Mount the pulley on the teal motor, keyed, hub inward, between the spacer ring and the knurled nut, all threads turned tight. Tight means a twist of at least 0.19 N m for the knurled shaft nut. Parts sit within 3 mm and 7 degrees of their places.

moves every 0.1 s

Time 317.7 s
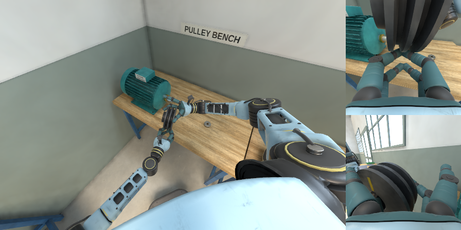C552 R494614349406478475474501597112t519406613i519580625m481516630r481473630e583579314 L497643335534514593594499466000t518502629i519493630m481495630r481505630e437617219 E478552

R498494496497500499500 B558507443
B559508441
R498495497 B560508441
R499495496498501499500 B559507442
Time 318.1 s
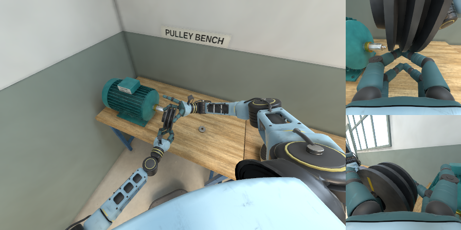C552 R494614349406478475474502596112t519406614i519580625m481516630r481473630e584579313 L497643335534514593594499466000t518502629i519493630m481495630r481505630e437617218 E478552

R499494495 B557507444
B555507446
R500494494498500498500 B551507449
R498494495 B547506453
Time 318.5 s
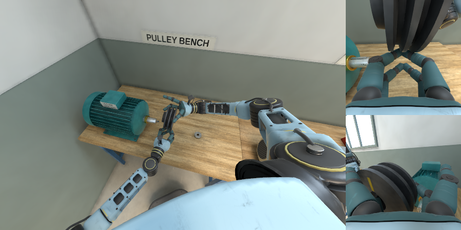C552 R494614349406479475474502597112t519406614i519580625m481516630r481473630e584578313 L497643335534514593594499466000t518502629i519493630m481495630r481505630e437617218 E478552

B541506458
B536505464
B529505471
B522504478
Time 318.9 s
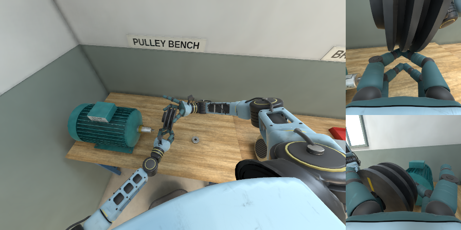C552 R494614348406479475474502596112t519406614i519580625m481516630r481473630e585578313 L497644334534514593594499466000t518502629i519493630m481495630r481505630e436617219 E478552

B515503485
B508501493
hold
hold
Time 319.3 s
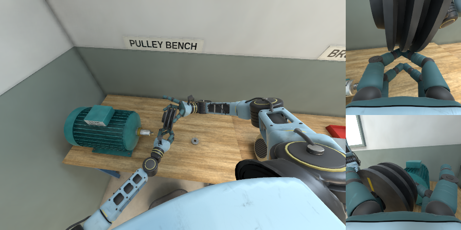C552 R494614348406479475474502596112t519406614i519580625m481516630r481473630e585578313 L497644334534514593594499466000t518502629i519493630m481495630r481505630e435617221 E478552

hold
hold
hold
R498494497496500500500 L499496498
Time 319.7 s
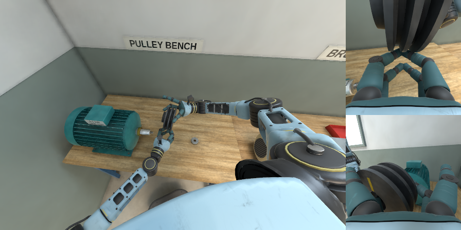C552 R494614349406479475474502596112t519406614i519580625m481516630r481473630e584578314 L497644335534514593594499466000t518502629i519493630m481495630r481505630e435617222 E478552

R499496496 L499498497
R499501495e500507501 L500504496e500508502
R499510495e500515501 L500514496e500517503
R498520496e499523501 L500523497e501524503
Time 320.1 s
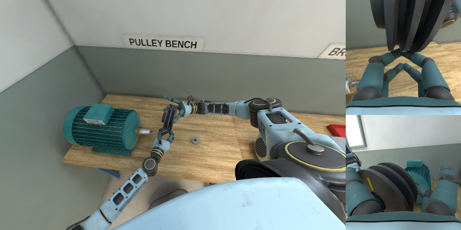C552 R494614349406478474473503596112t519406614i519580625m481516630r481473630e584577314 L497643335534514593594500466000t518502629i519493630m481495630r481505630e435616222 E478552

R498525498e497527501 L500528498e503526503
R498525498m500499499e497527501 L500528498e503526502
R498522497e499525501 L500525498e502526502
R498520496e500525500 L500523497e501526502
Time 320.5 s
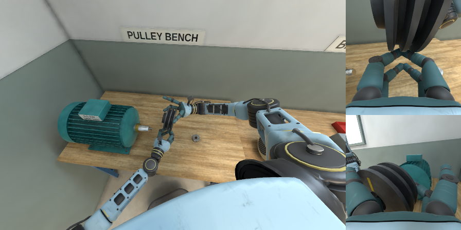C552 R494615349406478475473503596112t519406614i519580625m481516629r481473630e583578314 L497645335534514593594499466000t518502629i519493630m481495630r481505630e435616222 E478552

R498520495e500525500 L500523496e501526502
R498519496e500525500 L500523497e501525503
R498519496e500524501 L500523497e501525503
R498518497e501523501 L500522498e500525503
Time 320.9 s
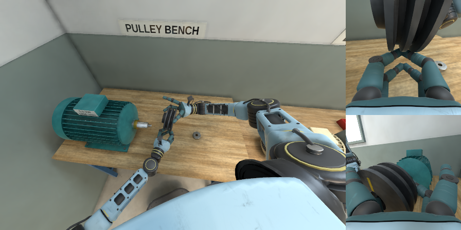C552 R494615349406478475473503596112t519406614i519580625m481516629r481473630e583578314 L497645335534514593594499466000t518502629i519493630m481495630r481505630e435616222 E478552

R498515497e503521501 L500519498e498525503
R498508497e504516501 L499511498e498520503
hold
L500498497
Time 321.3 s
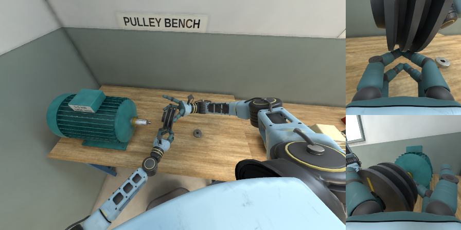C552 R494613349406478475473503596112t519406614i519580625m481516629r481473630e584578314 L496643335534514593594499466000t518502629i519493630m481495630r481505630e435617222 E478552

hold
hold
hold
Rt500499500m500507500r500499500
Rm500510501r500499500
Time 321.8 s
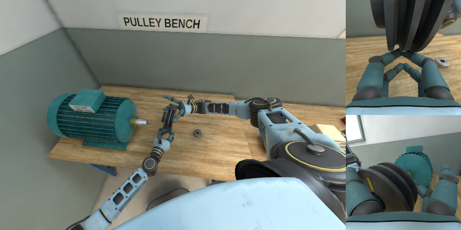C552 R494613349406478474473503596112t519406614i519580625m481517629r481473630e584578314 L497643335534514593594499466000t518502629i519493630m481495630r481505630e435617222 E478552

Rm500513502r500499500
Rm500513502r500499500
R499500497502501499500t500501501m500513502
R498494496m500513501
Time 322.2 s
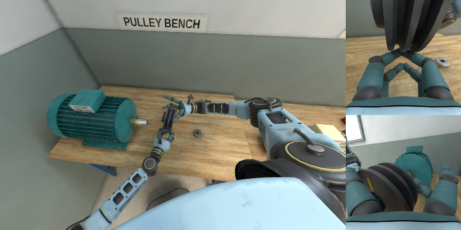C552 R494613349406478474473502596112t519406613i519580625m481531631r481474629e584578314 L497643335534514593594499466000t518502629i519493630m481495630r481505630e435617222 E478552

R498494496m500513500
Rm500513500r500499501
Rm500513499 L500497497
R498495496498500499500m500513498
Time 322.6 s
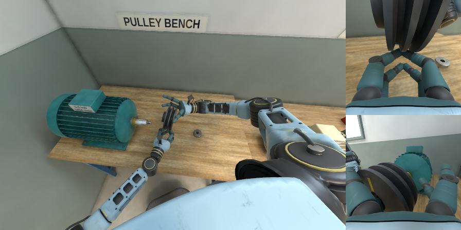C552 R494613349406479474474500596112t519406613i519580625m481545631r481474629e584578314 L497643335534514593594499466000t518502629i519493630m481495630r481505630e435617222 E478552

R498495497m500513498
Rm500513497
hold
hold
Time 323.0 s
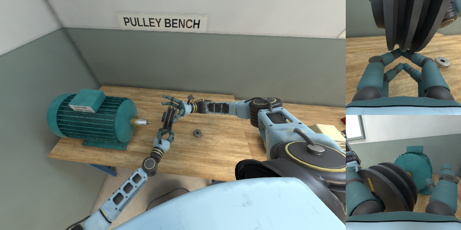C552 R494613349406479474473500596112t519406614i519580625m481559629r481474629e584578314 L496643335534514593594499466000t518502629i519493630m481495630r481505630e435617222 E478552

L500500497
L500504497
R497495496 L499507497
R496495496498500498500 L499508497500499500500
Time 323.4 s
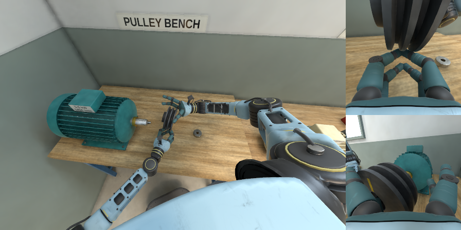C552 R494614349406479474473499596112t519406614i519580625m481561628r481474629e584578314 L497645335534514593594499466000t518502629i519493630m481495630r481505630e435617222 E478552

R493495496497499498500 L497507496500498500500
R491496496496498496500m500505499 L495509496499497500500
R489497495494498495500 L494507495499497500500
R487498495494498494500m500505499 L493506495499497501500
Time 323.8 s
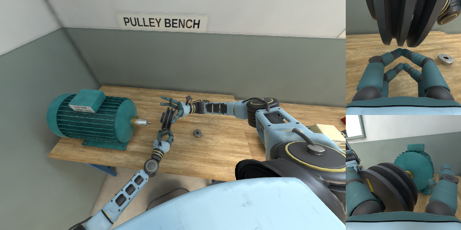C552 R491615348406480472472500596112t519406614i519580625m481564628r481474629e582579315 L495648334531515594595499469000t518503629i519493630m481495630r481505630e436618222 E478552

R487500494494497494500m500505499 L493505495500496501500
R486501494495497494500m500504499 L492506495500495501500
R486506494498496496500m500504499 L492506495499495500500
R485506495498497496500m500504499 L492506495499495500500t501486492i500523486m500523486r500477486
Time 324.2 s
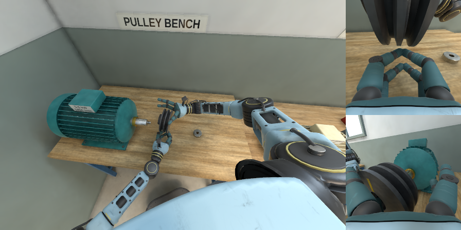C552 R487618347406484469468504595112t519406614i519580625m481569627r481475629e578580316 L493650334526516595596500474000t518503629i519493630m481495630r481505630e437618220 E478552

R486504495497497496500m500504499 L493505495499496500500t501493496i500514493m500514493r500487493
R486501495496497495500m500504499 L493505495500496500500t500500499i500503498m500503498r500497498
R488499494496497495500m500504499 L493504495500496500500t500501500i500502499m500502499r500498499
R490499495496498495500m500504499 L494503495500497501500
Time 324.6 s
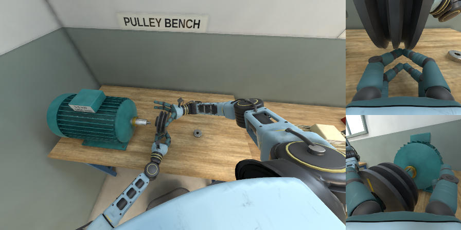C552 R483621346407486465465504593112t519406614i519580625m481573626r481475629e572582317 L490653333521517596598499478000t518505630i519492630m481494631r481506630e438618219 E478552

R492497495496498495500m500504499 L496502496i500502499
R494496497m500504499 L497501497500498500500m500503498
Rm500504498
Rm500504498 L499499497500499500500
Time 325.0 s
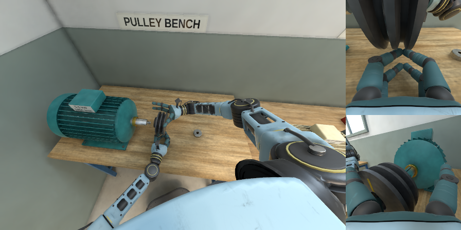C552 R481623346408487464463506593112t519407614i519580625m481578624r481476629e570582317 L489654333519517597598500481000t518505630i519492630m481493630r481506630e438618219 E478552

R499493497 L500498497
Li500503499
hold
hold
R498493497 L499499498t500498500
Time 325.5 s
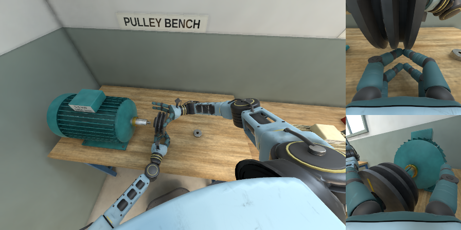C552 R481623346408487464463506593112t519407614i519580625m481581623r481476629e570582317 L489654332519518597598500481000t518505630i519492630m481493630r481506630e439618219 E478552

R497493497496499497500 L498499499
R495493497496499496500 L496498500
R494494498495498496500 L494498501t500498499
R493494498495498495500 L494498501
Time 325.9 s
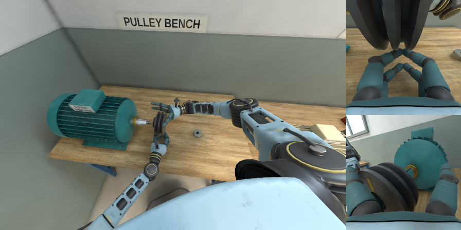C552 R479623346408488463462508592112t519407614i519580625m481581623r481476629e569582318 L488654333519518597598500481000t518505631i519492631m481493630r481506630e438618219 E478552

R493494498 L494499501
R493493498496499496500 L495498500
R495494498496499496500 L496498500
R497495497 L498498499
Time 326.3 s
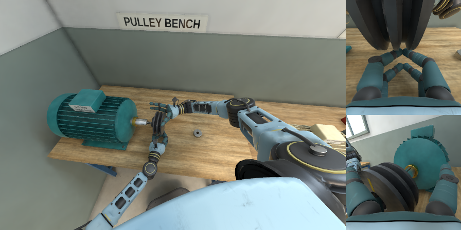C552 R478623346408489461460510591112t519407614i519580625m481581623r481477629e567582318 L486654334519518597598500481000t518505630i519492631m481493630r481506630e437618220 E478552

R498497497 L499499498
R499499497 L500500497
R499501497 L500501497
R500502497 L500501497
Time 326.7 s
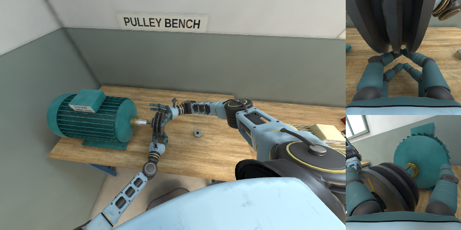C552 R477625346409489461460510591112t519407614i519580625m481581623r481477629e565583318 L486655334519518597598500481000t518505630i519492631m481493630r481506630e437618220 E478552

R499503497 L500501498
R499502497 L500500498t500495498i500508497m500508497r500492497
R499501497 Lt500489495i500516492m500516492r500484492
L500497498t500486492i500521488m500521488r500480488
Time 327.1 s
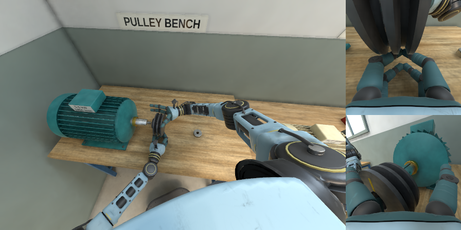C552 R477627346408489461460511591112t519407614i519580625m481581623r481478629e563585317 L486656334519518597598500481000t518504630i519492630m481494630r481505630e437618220 E478552

Lt501485491i500524486m500524486r500477486
Lt501483491i500526484m500526484r500475484
Lt501482489i500529481m500529481r500472481
Lt501481489i500530480m500530480r500471480
hold
R499496496499499499500 L499496498i500531480m500530480r500470480
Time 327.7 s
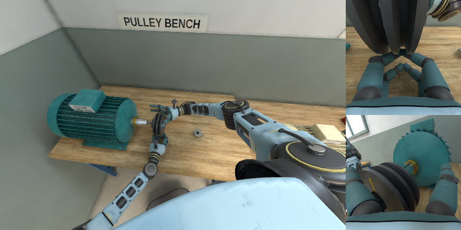C552 R477627346408489461460512591112t519407614i519580625m481581623r481479628e563585317 L486656334519518597598500481000t518503629i519493630m481495630r481505630e437618221 E478552

R498496495 L499496498500499500500
R496496494499497499500 L498496497501497500500
R495496494499497498500 L497496497501496501500
R496496495499496498500 L497496497501496501500
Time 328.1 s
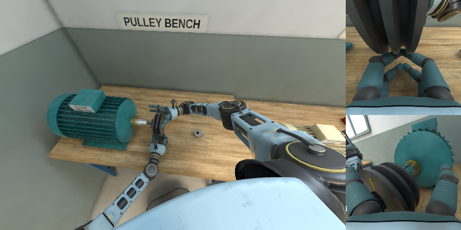C552 R476627345410489458457511590112t519407614i519580625m481581623r481479628e560585317 L485656334516517597599500484000t518503630i519493630m481495630r481504630e438618220 E478552

R496496495
R496496496 L498496498
R496496496 L497496499500499500500
R495496497 L495496499t500480488
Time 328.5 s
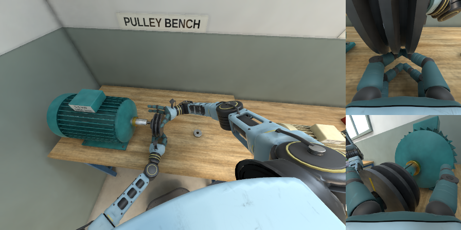C552 R475627345411489456455512589112t519407614i519580625m481581623r481480628e558586317 L485656334514517598599500486000t518503630i519493630m481495630r481504630e439618220 E478552

R494496497 L494496499
R493496497 L494496499
R494496497 L495496499
hold
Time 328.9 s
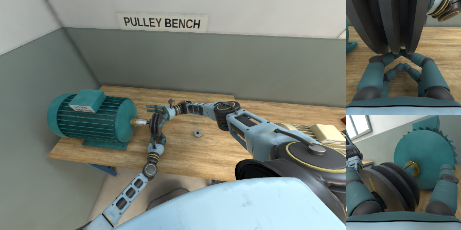C552 R473627345411489456455511589112t519407614i519580625m481581623r481480628e556586317 L483656334513517598599500487000t518503630i519493630m481495630r481504630e438618219 E478552

L498496498
hold
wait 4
R500498497
R500499497499501498500
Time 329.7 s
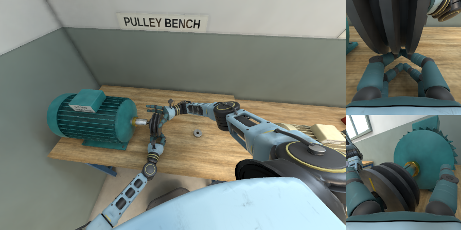C552 R473627345411489456455511589112t519407614i519580625m481581623r481480628e555586317 L482656334513517598599500487000t518503630i519493630m481495630r481504630e438618219 E478552

R500500497499502498500
R499501497499503499500
R500501497
R500502497499502498500 L501495499
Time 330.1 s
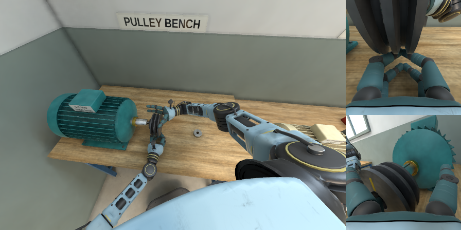C552 R473628346410489458457512590112t519407614i519580625m481581623r481479628e555587316 L482657334513518598599500487000t518502629i519493631m481495630r481504630e438618219 E478552

R500503498499502498500 L501495499
R500503498
R500502498500502499500
R500501497
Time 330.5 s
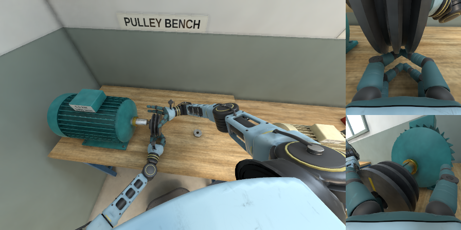C552 R473629347409489460459513590112t519406614i519580625m481581623r481475629e555587316 L482657334513518598599499487000t517502629i519493631m481495630r481504630e438618220 E478552

Rr500499500 L501494501
hold
Rr500501500
hold
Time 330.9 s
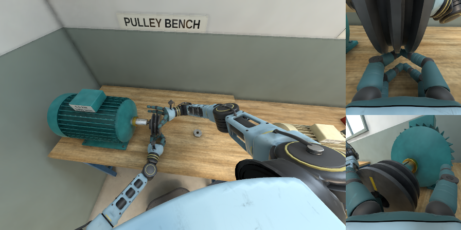C552 R473630347409490460459513591112t519406613i519580625m481581623r481475629e555588316 L482657334513518598599499487000t517502629i519493631m481495630r481504630e438618220 E478552

R500499497
hold
L501494501
L501494502
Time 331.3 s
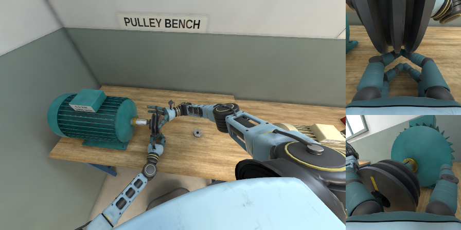C552 R473630347409490460459513590112t519406613i519580625m481581623r481476629e555588316 L482657335513518598599499487000t517502629i519493631m481495630r481504630e438618220 E478552

L502494503
L502494504
L502494505
L502494506
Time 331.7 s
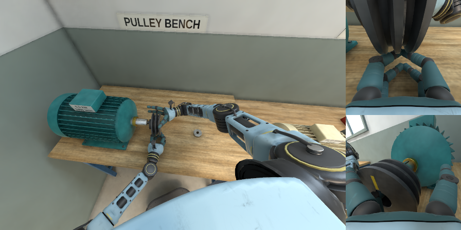C552 R473630347409490460459512591112t519406613i519580625m481581623r481476629e555588316 L482657336513517598599499487000t517502629i519493631m481495630r481504630e438618221 E478552

hold
L501494504
L501494503
hold
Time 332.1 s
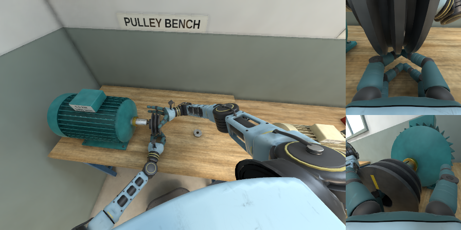C552 R473630347409490460459512591112t519406613i519580625m481581623r481477629e555588316 L482657336513517598599499487000t518502629i519493631m481495630r481504630e438618222 E478552

hold
hold
hold
R501498497501501499500
R503498497
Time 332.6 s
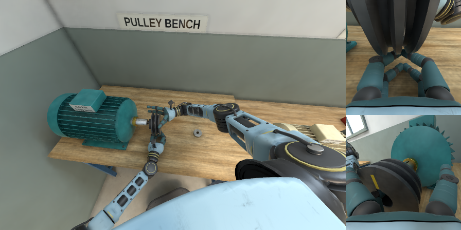C552 R473630347409490461460512591112t519406613i519580625m481581623r481477629e555588316 L482657337513517598599499487000t518502629i519493631m481495630r481504630e438618222 E478552

R504497496502501499500
R505497496503501500500
R505496495504500500500
R506496495504500499500
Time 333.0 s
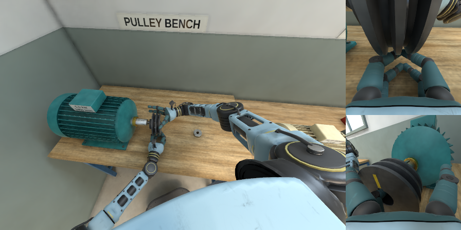C552 R475630346408492461460508591112t519406614i519580625m481581623r481478629e559587317 L483657336513517598599499487000t517502629i519493631m481495630r481504630e438618222 E478552

R506496494504500499500
R506496494504500499500
R506496494504500499500
R505496494504500499500
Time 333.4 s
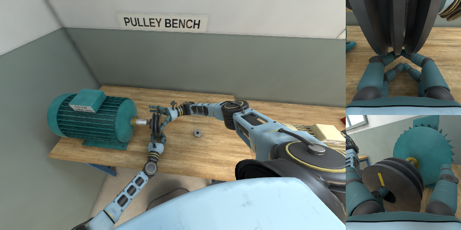C552 R477629345408494460460504592112t519406614i519580625m481581623r481479629e562585317 L483657336513517598599499487000t517502629i519493631m481495630r481504630e438618222 E478552

R505496495503500499500
R503497495502500499500
R503497496
R501497496501500499500
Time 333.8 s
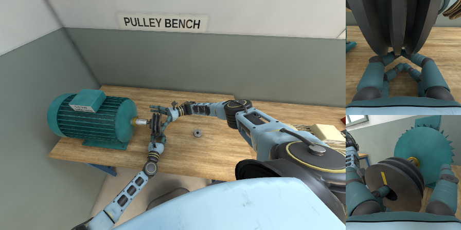C552 R478629345408496460460501592112t519406614i519580625m481581623r481480629e565584318 L483657336513517598599499487000t517502629i519493631m481495630r481504630e438618222 E478552

hold
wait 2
R500498497
R500499497
R500500496
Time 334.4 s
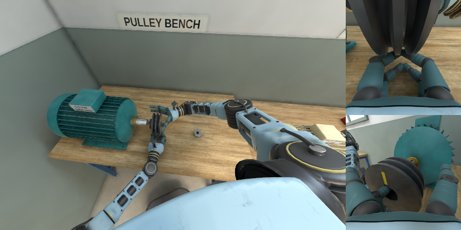C552 R478629345409496460460501592112t519406614i519580625m481581623r481479629e565584318 L483657336513517598599499487000t517502629i519493631m481495630r481504630e438618222 E478552

R501500496
hold
R502499497
R503499497
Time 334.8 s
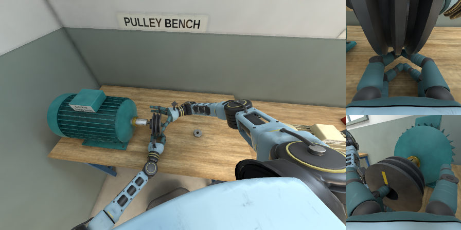C552 R478630345409496460460501592112t519406614i519580625m481581623r481479629e565584318 L483657336513517598599499487000t517502629i519493631m481495630r481504630e438618222 E478552

hold
R502498496
hold
hold
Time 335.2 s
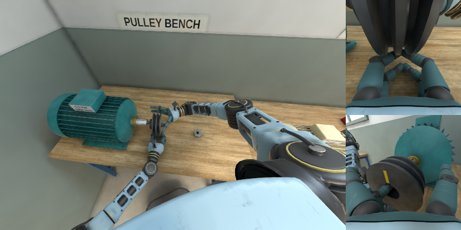C552 R479630345409496460460501592112t519406614i519580625m481581623r481479629e566584318 L482657336513517598599499487000t517502629i519493631m481495630r481504630e438618222 E478552

hold
L500493501501501501500
R500496497500499500500 L500493501501502501500
R499495496500498500500 L500493501500504501500
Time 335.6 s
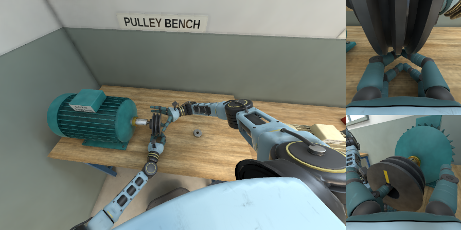C552 R479629345409496459459501591112t519407614i519580625m481581623r481479629e565584318 L482657336514517598599499486000t517502629i519493631m481495630r481504630e438618222 E478552

R499493496500497500500 L500493500500505501500
R498492496500496500500 L499493500500505501500
R498492496499496500500 L499494500500505501500
R498492496499497500500 L499494500500504501500
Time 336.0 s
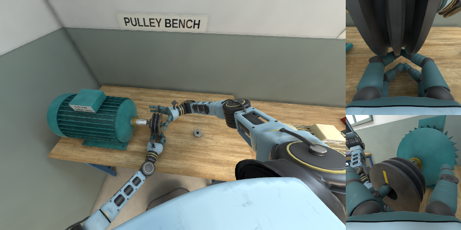C552 R478628344411496455455501589112t519407614i519580625m481581623r481479629e563583318 L483657336520517597598499480000t517502629i519493631m481495630r481504630e435617222 E478552

R499493497499498499500 L500495500500503501500
R499493496 L500494499500502501500
R499494496
R499493496 L500492499
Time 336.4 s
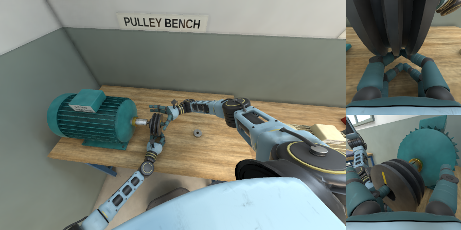C552 R478627344411497454454501589112t519407614i519580625m481581623r481481628e563583318 L483657336522517596598499478000t517502629i519493631m481495630r481504630e434617222 E478552

R498493496 L500491499
R498492496 L500491498
R498492496 L500491498
L499491498
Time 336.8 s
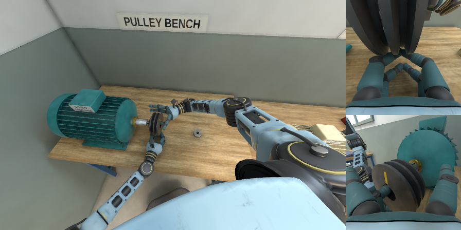C552 R478626344411497454454501589112t519407614i519580625m481581623r481484627e564582318 L483656335522517596598499478000t517502629i519493631m481495630r481504630e434617221 E478552

R499493495
R499494495 L499493499
hold
hold
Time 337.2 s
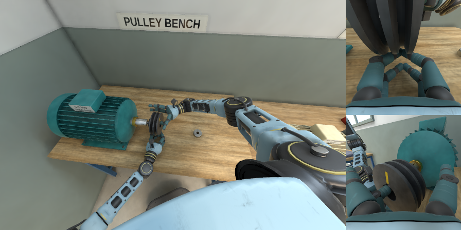C552 R478626344411497454454501589112t519407614i519580625m481581623r481485627e564582319 L483655335522518596598499478000t518502629i519493631m481495630r481504630e434617220 E478552

hold
Rr500495500
Rr500494499
hold
Rr500492500
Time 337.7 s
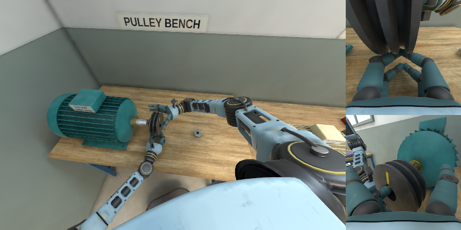C552 R478626344411497454454501589112t519407614i519580625m481581623r481486625e564582319 L483655335522518596598499478000t518502629i519493631m481495630r481504630e434617220 E478552

Rr500489503
Rr500489503
Rr500490503
Rr500491503
